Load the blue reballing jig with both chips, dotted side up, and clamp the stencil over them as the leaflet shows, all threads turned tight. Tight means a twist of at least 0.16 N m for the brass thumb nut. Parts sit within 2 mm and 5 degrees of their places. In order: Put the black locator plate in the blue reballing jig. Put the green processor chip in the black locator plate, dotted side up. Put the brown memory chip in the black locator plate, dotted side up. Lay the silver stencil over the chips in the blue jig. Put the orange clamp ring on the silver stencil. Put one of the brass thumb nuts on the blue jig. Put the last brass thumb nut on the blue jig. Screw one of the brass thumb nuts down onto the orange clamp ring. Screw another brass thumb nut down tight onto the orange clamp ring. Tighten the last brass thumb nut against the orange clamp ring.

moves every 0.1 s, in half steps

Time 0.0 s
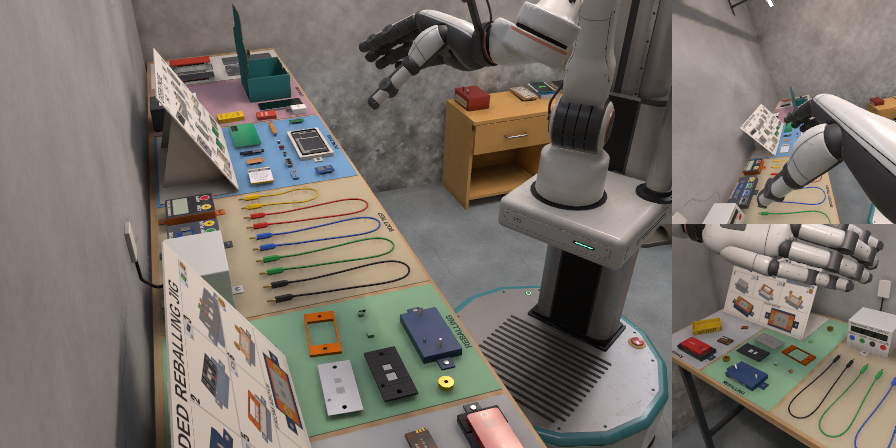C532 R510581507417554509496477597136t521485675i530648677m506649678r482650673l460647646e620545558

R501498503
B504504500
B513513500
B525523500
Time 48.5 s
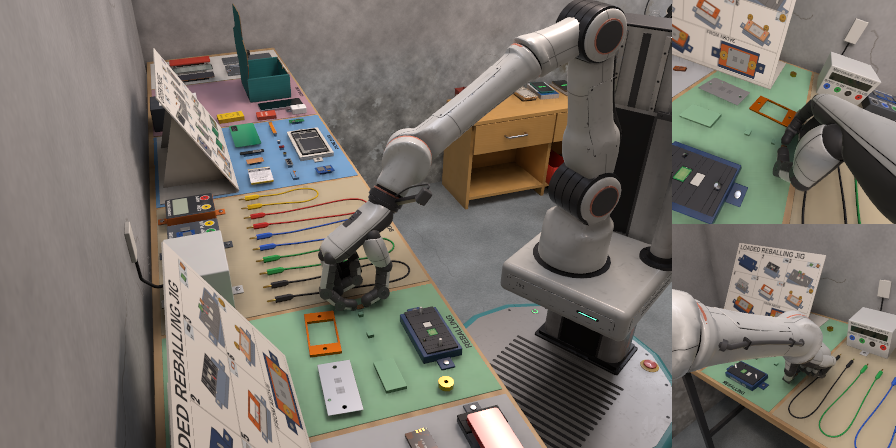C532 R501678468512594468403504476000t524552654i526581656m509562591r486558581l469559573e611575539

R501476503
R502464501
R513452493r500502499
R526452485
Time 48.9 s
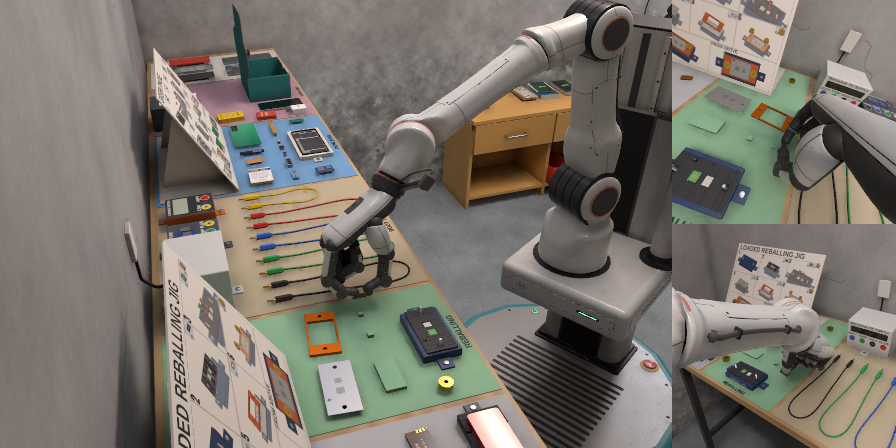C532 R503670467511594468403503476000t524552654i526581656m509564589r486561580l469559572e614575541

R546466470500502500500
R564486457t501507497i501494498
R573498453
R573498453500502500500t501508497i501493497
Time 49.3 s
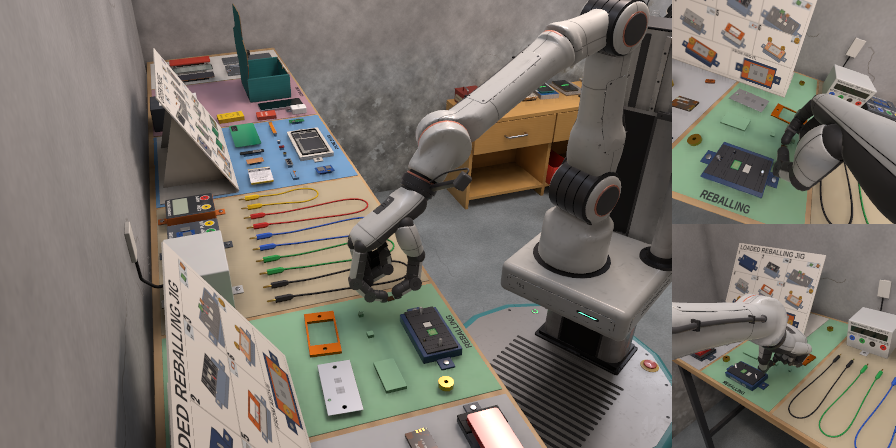C532 R517667458511594468403503477000t524553654i526581657m509564589r486561579l469559572e622574544

R569502456
R559508462t501507497
R545516472499500497500t501506497i501494497
R527518483i501495497
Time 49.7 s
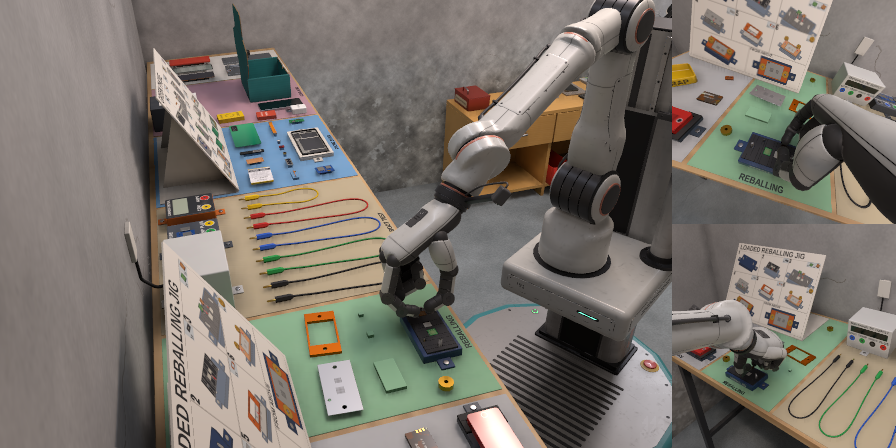C532 R528669451510594468402503478000t524553655i526581657m509564589r486561579l469559572e627574547

R516516491t501505498
R509510496i501495498
hold
R502500501
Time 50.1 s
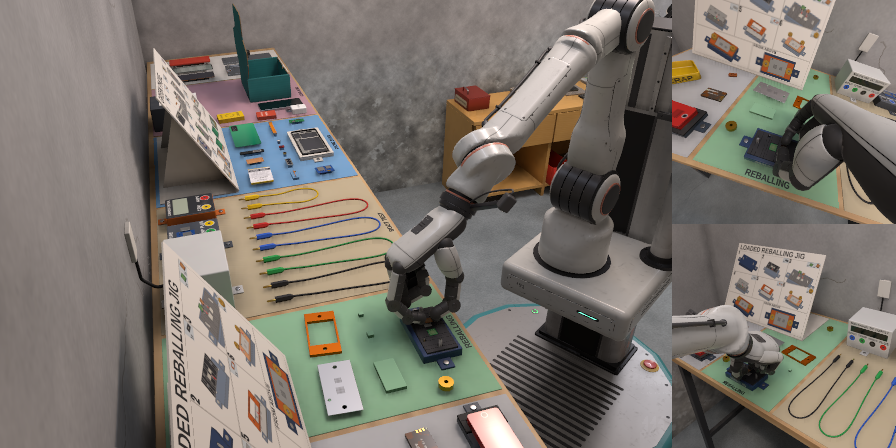C532 R530671450511594467402504478000t525552655i526581657m509564589r486561579l469559572e627574547

hold
Ri500496498
Rt501504498m500500501r500499501l501500501
Ri500497498m500499502l501499502
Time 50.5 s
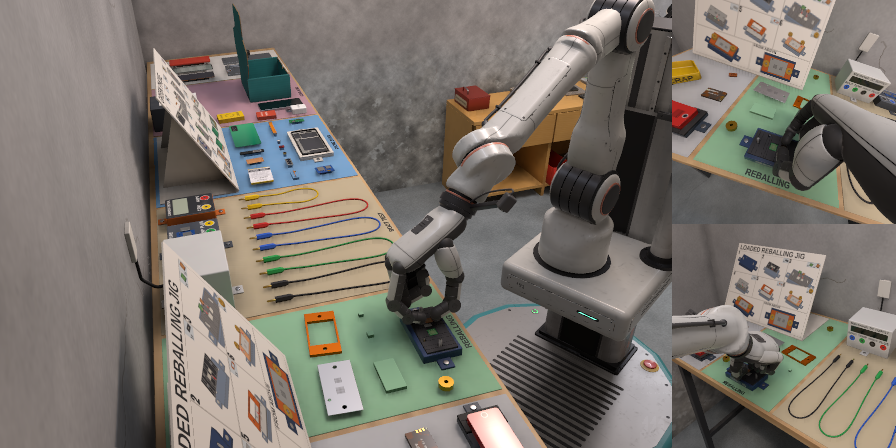C532 R530671450511594467402504478000t525552655i526581657m509564590r486561580l469559573e627574547

Rm500499503r500499502
Rl501499502
Rt500504498
Rt500505498i501496498l501500500
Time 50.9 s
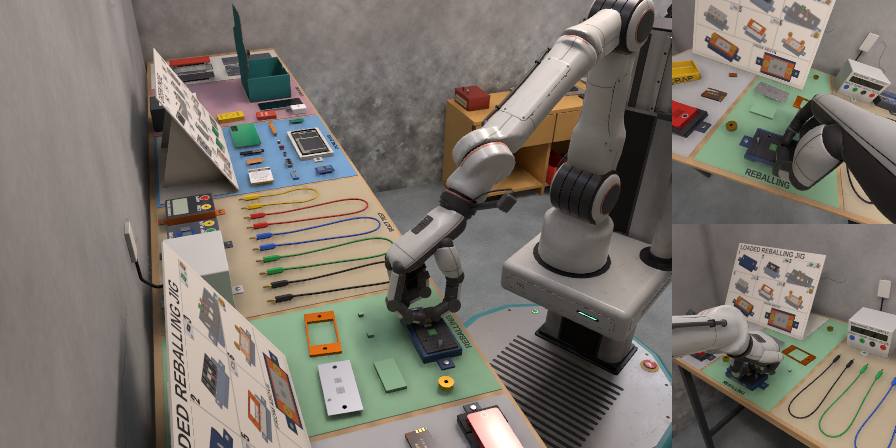C532 R530671450511594467402504478000t525553655i526581657m509563592r486560582l469558575e627574547

Ri501495498m500501499r499501499l500501499
R499502502m500501498r499501498l500501498
R499506502
R499508502m500500498
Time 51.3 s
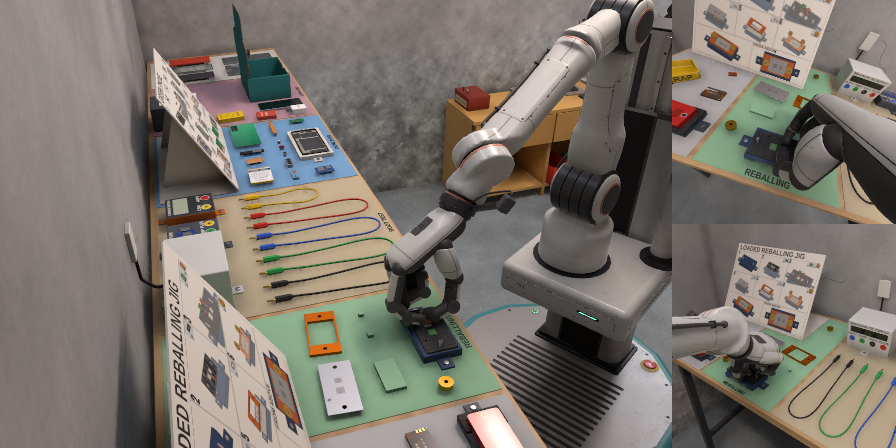C532 R530672450511594467403504478000t525553655i526581657m509564590r485561580l469559573e626574546

R501506503499500502500
R502504501t500504498i500496498m500499500
R500502500m500500501l501500501
Rm500500502r500500501
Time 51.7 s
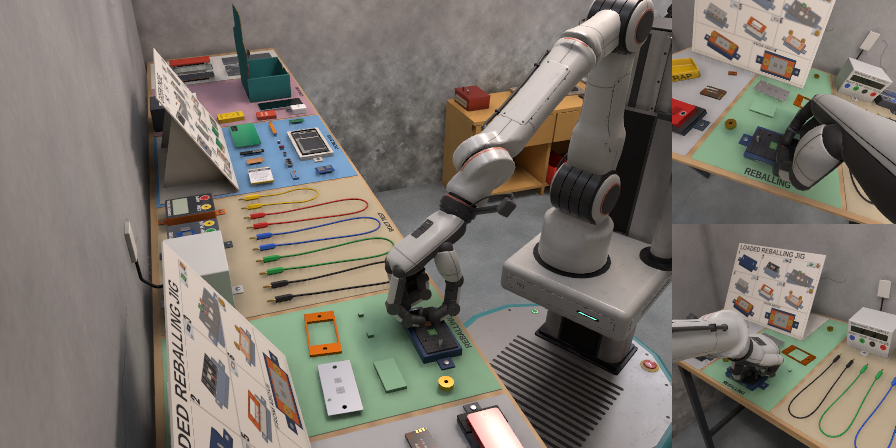C532 R530673450510594467403503478000t525552655i526581657m509563590r485561580l469559573e626574546

Rt500503499i500497499
Rt500501500i500499500m500499500r500499500l500500499
Rt500499500i500501500m500500499r500500499l500500499
Rt500498500i500502500
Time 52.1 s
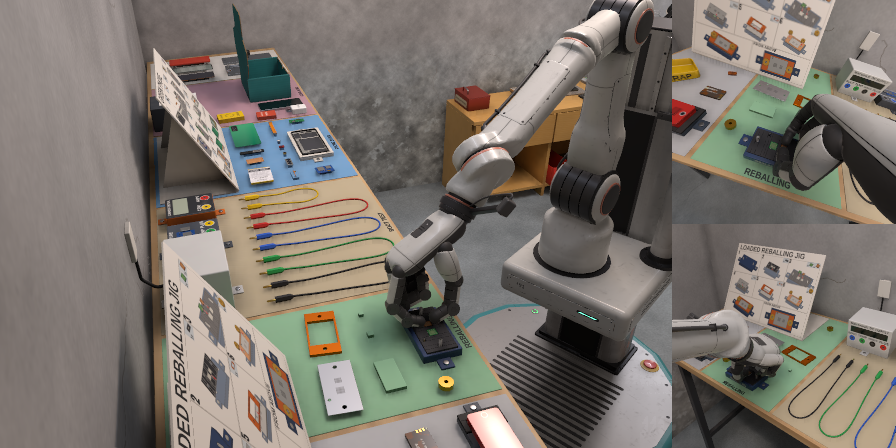C532 R530673450510594467402503478000t525552655i526581657m509563590r486560580l469559573e626574546

Rt500497500i500503500
Rt500495500i499505500m500499506r500500504l500500503
Rm500498510r500499506l501497507
Rm500498511r500499504l501498504
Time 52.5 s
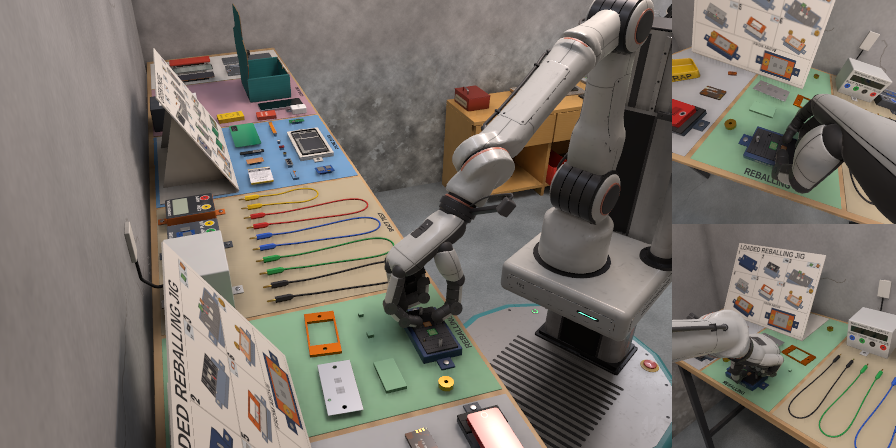C532 R530673450510594467402503478005t524547655i525586657m509562598r486560585l469557578e626574546

Ri500502500m500500503r500497506l501498507
Rm500500503r500498506l501499506
Ri500501499m499500503r500499506
Rm499500503r500500503
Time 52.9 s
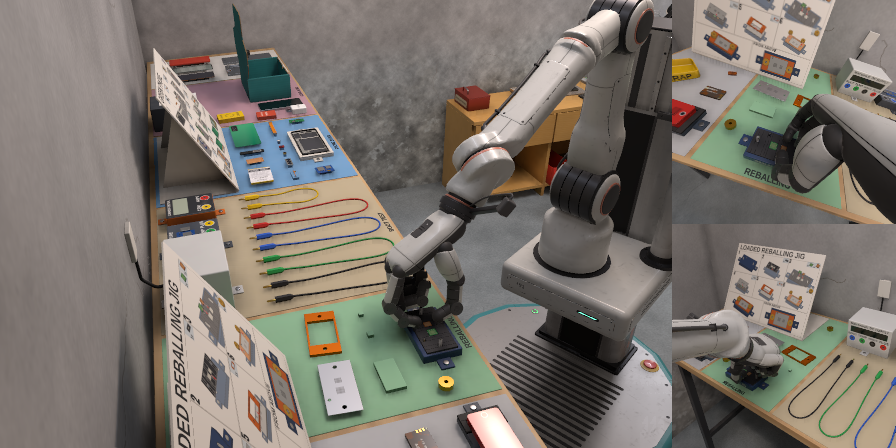C532 R530673450510594467402503478006t524547655i525588656m509561603r486558592l470556584e626574546

Ri500499500m500500503r500500502
Rm500501503
Rm500501502
Rr500500501
hold
R502498501
R505494503503498499500
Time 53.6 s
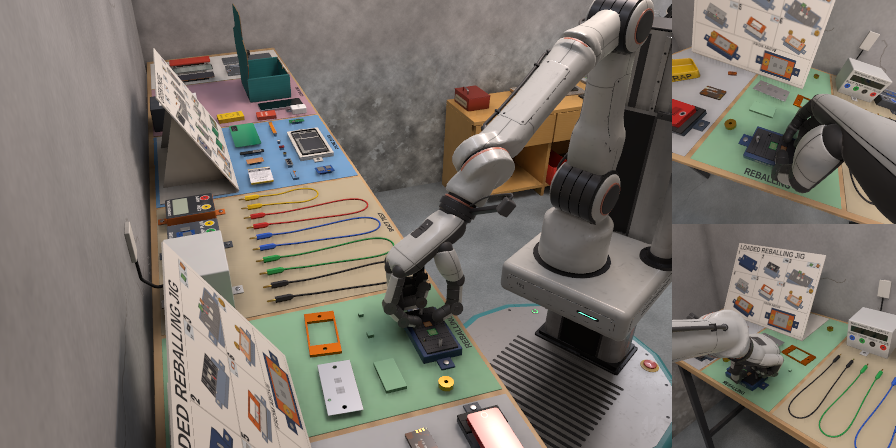C532 R530673450510594467402503478007t524547655i525587657m509562605r486557594l470556584e626574546

R507490504506496497500
R510492503511494497500
R514496503513494498500
R516498504513494498500
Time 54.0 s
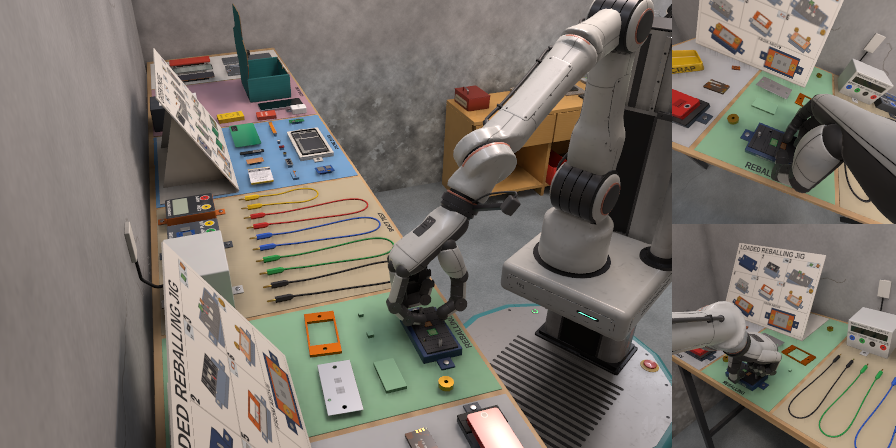C532 R532672451513596474403506475007t524547655i525587657m509562605r486557594l470556584e626574546

R514496503511494497500
R512502504511496497500
R508506502508496498500
R504506500
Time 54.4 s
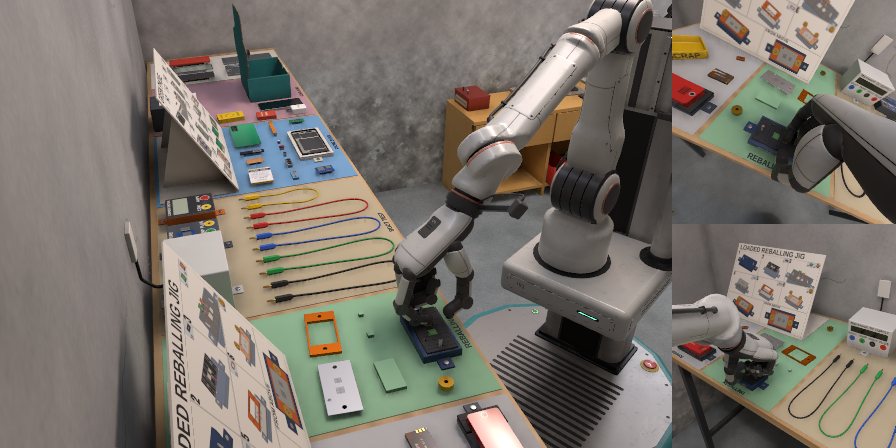C532 R535673452515597482404510472007t524547655i525587657m509562605r486557594l470556584e625574546

R502504501501500498500
R501502503
hold
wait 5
R502498501
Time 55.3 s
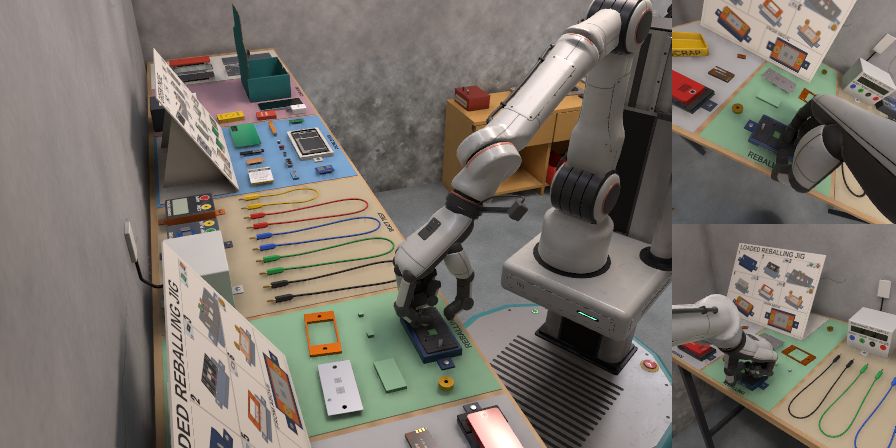C532 R535673452516597482405510472006t524547655i525587657m509562605r486557594l470556584e625574545

R500494500t500497500i499502500
R496484500503500504500t500494500i499506500
R490476501507498508500
R482472504513498514500
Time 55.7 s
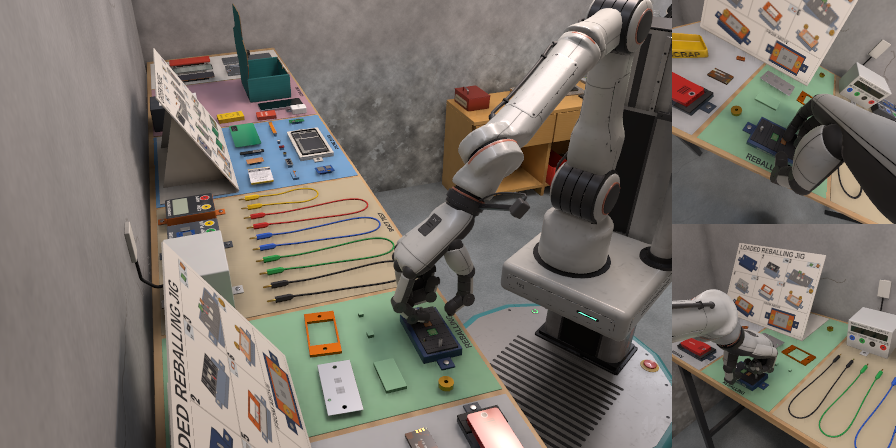C532 R534670452513598485404508472014t524542655i524592657m509562605r486557594l470556584e626574546

R475476505520500518500
R478480504518500517500
R483484502513498514500
R487490502509500509500
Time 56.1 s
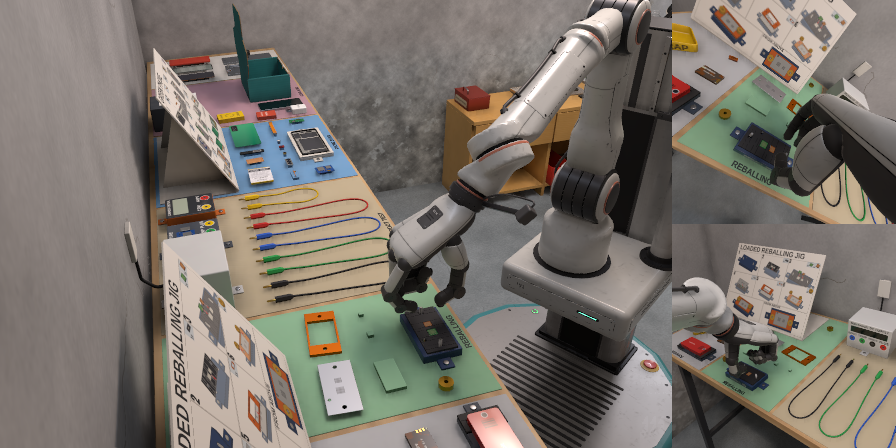C532 R529666453502600497404501472015t524541655i524593657m509562605r486557594l470556584e624574544

R493494501505500507500
hold
hold
hold
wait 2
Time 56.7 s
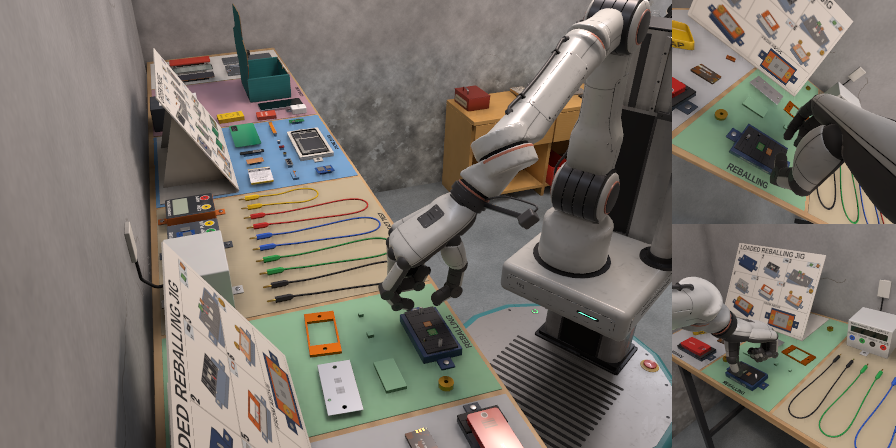C532 R528666453498600499404498472015t524541655i524593657m509562605r486557594l470556584e624574544

R487498491t500496500i500503500
R469498477500502500500t499491501i499509500
R453500461500504500500t498489504i498510504
R441500450500506500500
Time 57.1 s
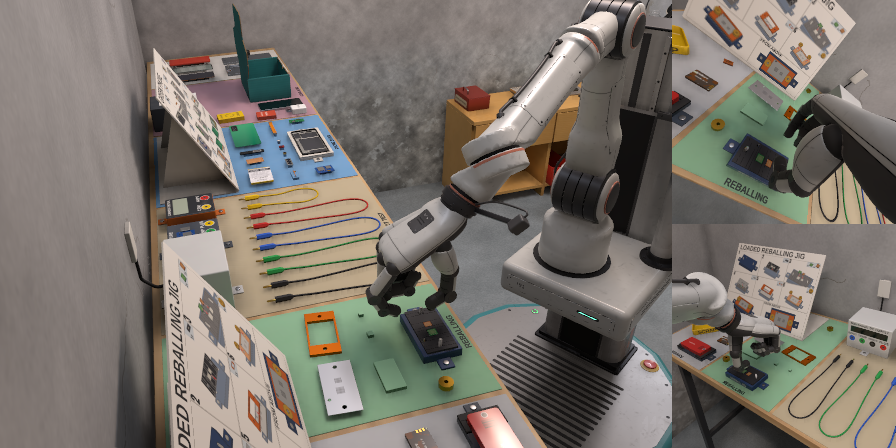C532 R522665448499600499404498473028t523533657i523601658m509562605r486557594l470556584e619574538

R429498441500506500500
R426498439499506502500
R424498438499506502500
R425498437499506502500
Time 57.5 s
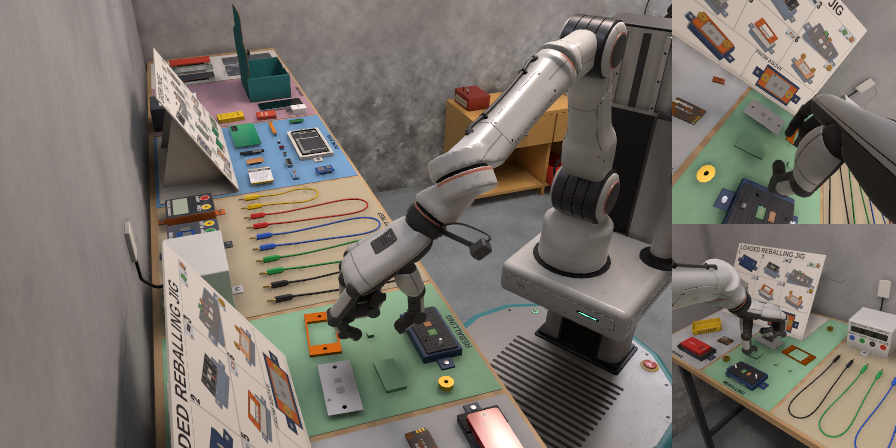C532 R506665435500600500403500478033t522529659i522604661m509562605r486557594l470556584e605579523

R433504443498506504500
R445514454498504504500
R461520467498502504500
R475522479
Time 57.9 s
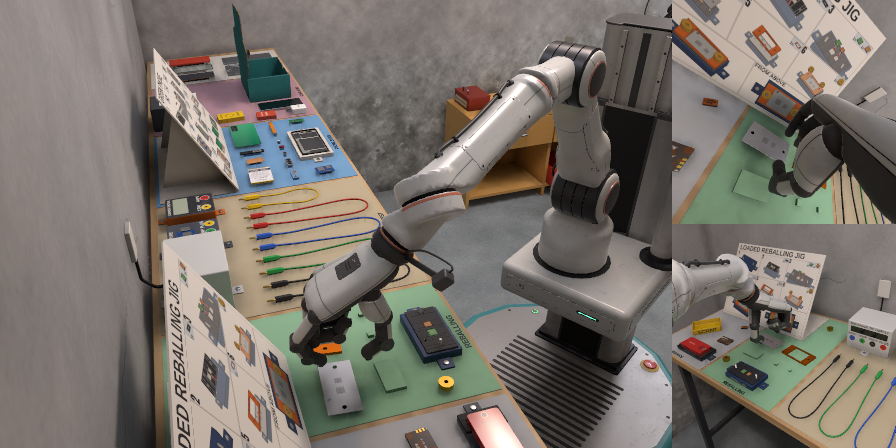C532 R494669424499600500402499481033t522529659i522604661m509562605r486557594l470556584e594587511

R485514490
R491508495
R498502499
hold
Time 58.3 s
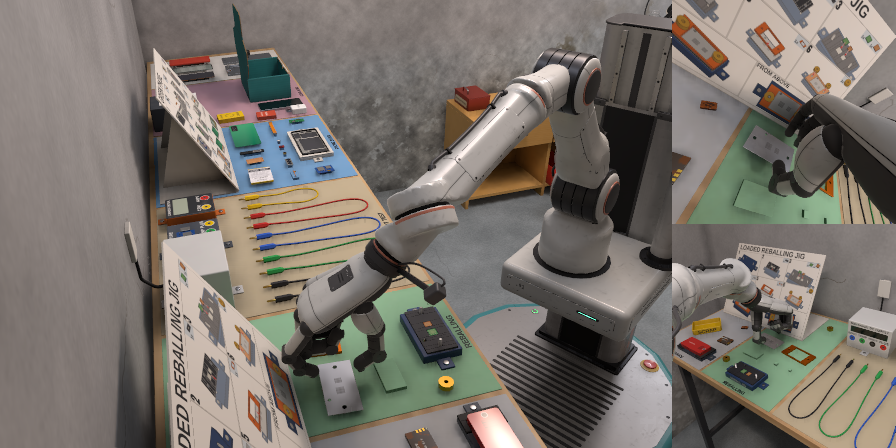C532 R491671422498600500402498481033t522529659i522604661m509562605r486557594l470556584e592588510

hold
hold
hold
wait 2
R503506490
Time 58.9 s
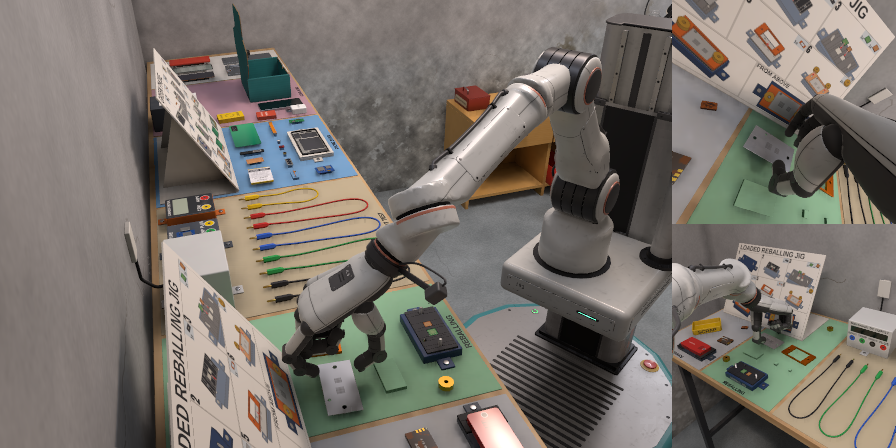C532 R492671422498600499402498481033t522529659i522604661m509562605r486557594l470556584e593588510

R505514482
R506522485
R504522493
R503516499
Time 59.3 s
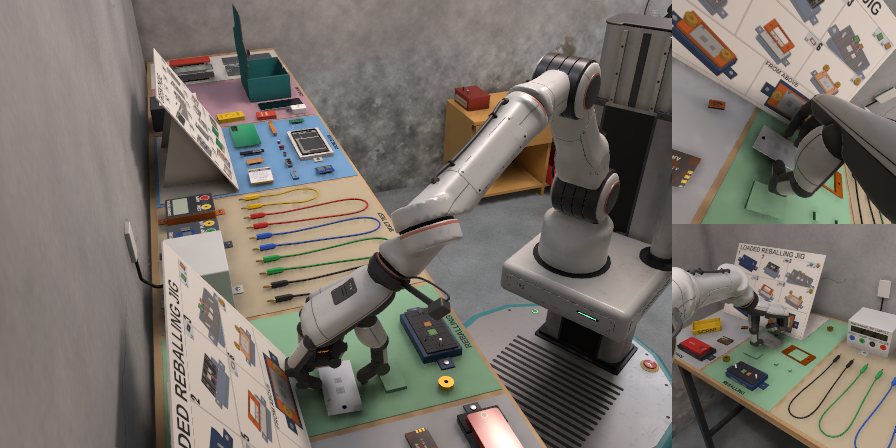C532 R493676419498600500402498481033t522529659i522604661m509562605r486557594l470556584e592590507

R501508503
R501504503
hold
hold
R499498502t501504496i501497496
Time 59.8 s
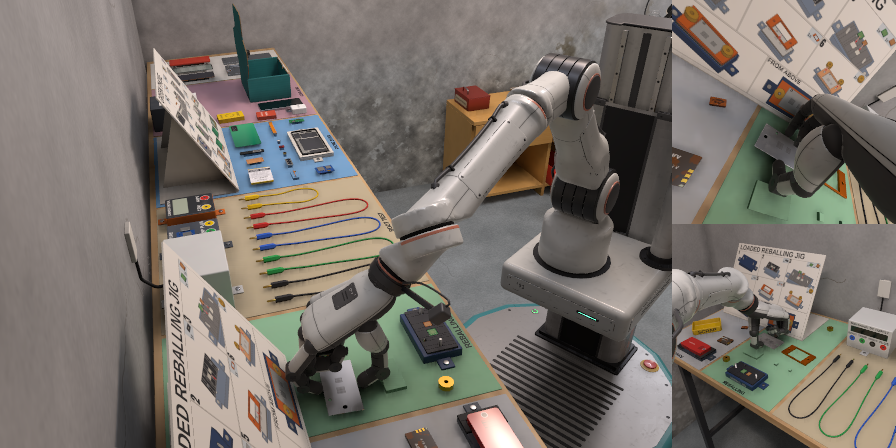C532 R493677419498600499402498481032t522529659i522604661m509562605r486557594l470556584e592590507

Rt502509496i502492496
Rt502512497i502489497
Rt499498502i499501501
Rt499499502i499500500m500500498r500500498l501500499
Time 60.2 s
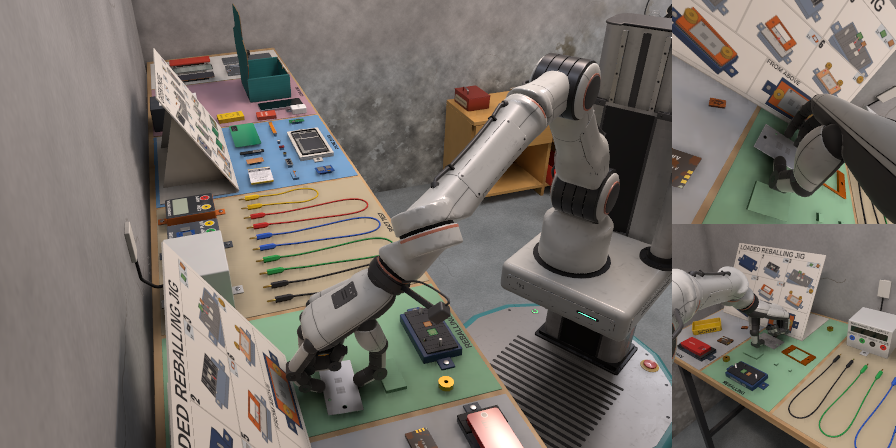C532 R492677419498600499402498481025t524534657i524599658m509562605r486557594l470556584e592590507

Rt499500501i500499499m500500495r500500496l501500496
Rt500502499r500500496
Ri500499499m500500495r500500496l500500496
Rm500500496r500501496l500501497
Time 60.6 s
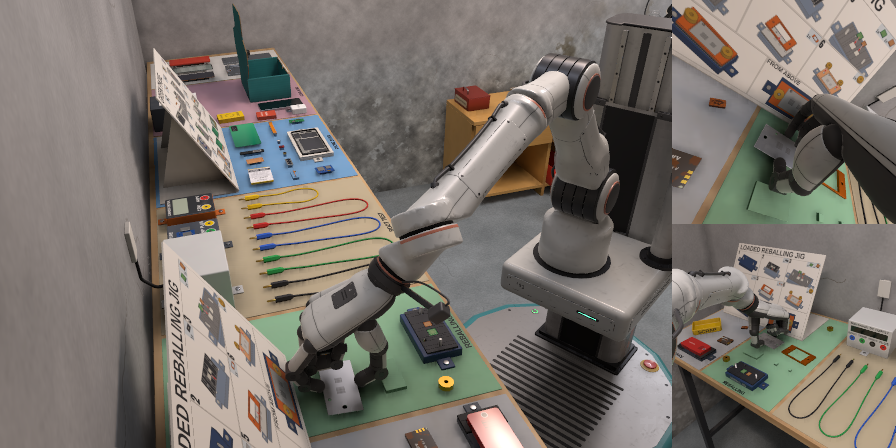C532 R492677419498600499402498481027t523533657i523600658m509562600r486557589l470556580e592590507

Rm500500496
Ri500498499r500501497l500501498
Rr499501498
Rt501504497i501497498m500500499
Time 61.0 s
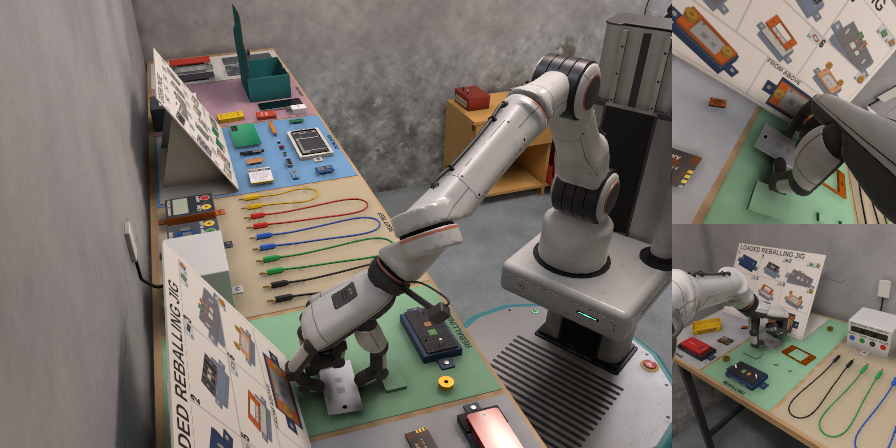C532 R493677419498600499402498481027t523533657i523600657m509562596r486558585l469557577e592590507

hold
R501496503
R502488501t501504499i501495500
R502474501
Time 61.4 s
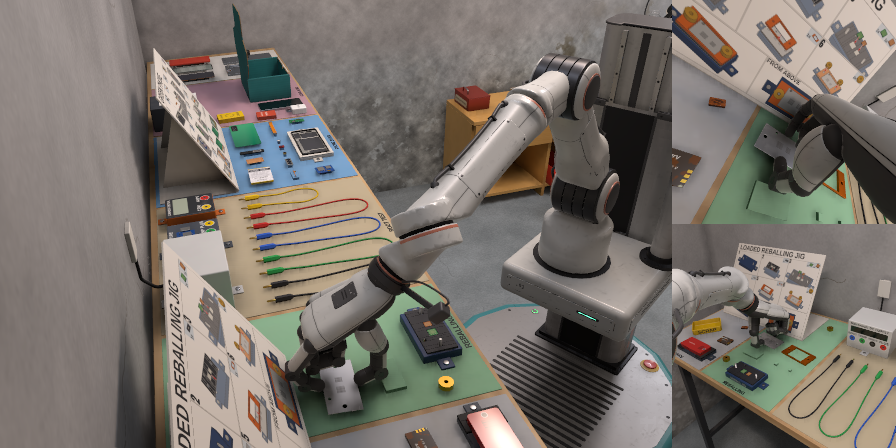C532 R493676419498600499402498481026t524534655i524599656m509562595r485558585l469557577e592590507

R503460504
R516454513500498500500
R532456524
R552470538500496500500
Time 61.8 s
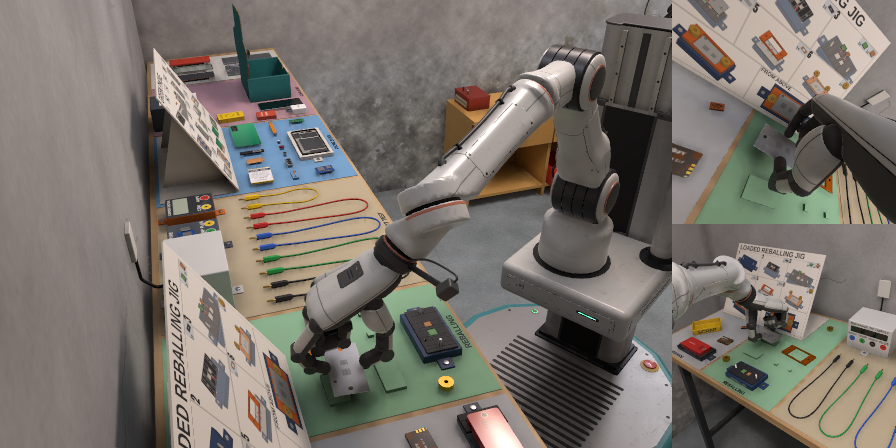C532 R496668422498600499402498480026t524534655i524599657m509562595r485558585l469557577e595586511

R566488550500494500500
R572498555500494500500
R575500554501494498500
R575500554
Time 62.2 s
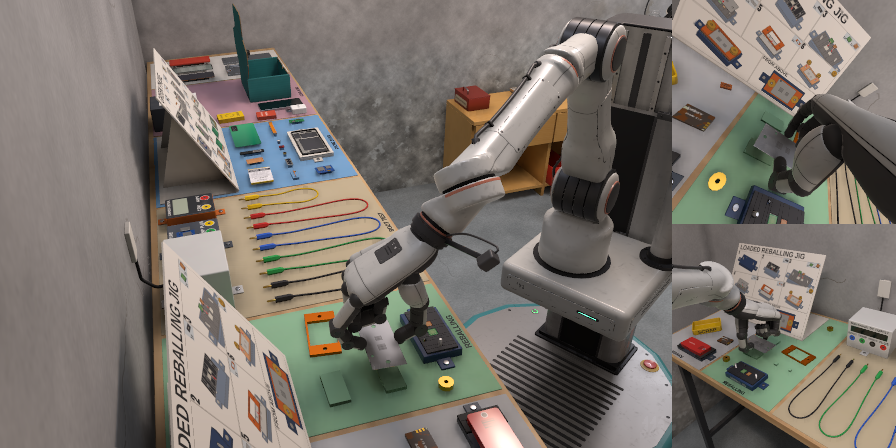C532 R511666433497600499403497476026t524534655i524599657m509562595r485558585l469557577e608578524

R572500553501496498500
R568502551501494498500
R562504545
R549508536502498496500
